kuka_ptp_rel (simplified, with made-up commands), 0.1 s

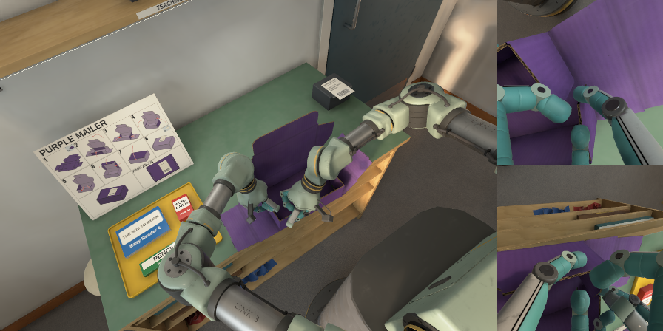R joints 77 16 -98 103 93 -65 47, 424 90 887, 0 44 -90, 50 78 38, 9, tips 0 0 147, 16 10 109, -16 9 108. L joints 75 32 -88 86 118 -95 -11, 513 139 872, -13 -16 -98, 3 99 -17, 9, tips 0 0 147, 16 -9 108, -17 -9 108. Torso joints 408. Base. Camera 158 291 1670, 54 -21 -82, -53 -84 -13

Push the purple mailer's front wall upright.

R: GRIP(10.1)
L: PTP_REL {A1 -0.49, A2 0.69, A3 0.19, A4 1.84, A5 -2.90, A6 1.47, A7 1.02}
